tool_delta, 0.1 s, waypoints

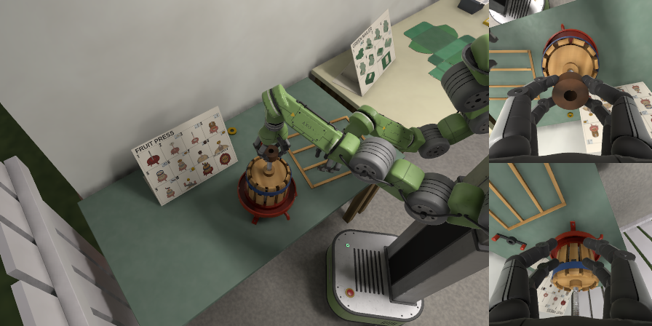R 295 1017 695, -33 94 2, 3 3 -100, 39, tips 19 -27 147, 18 28 146, -18 27 147, -18 -27 146. L 92 930 675, 0 100 0, -93 0 -37, 32, tips 19 23 146, 18 -24 146, -18 -25 146, -18 25 146. Base. Camera 1220, 0 83 56, 100 0 0

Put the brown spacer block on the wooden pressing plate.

R500501499500500500501t500500500i500500500m500500500r500499500 L500500506500501500485t500487496i501519493m501520493r501480493 B500500500
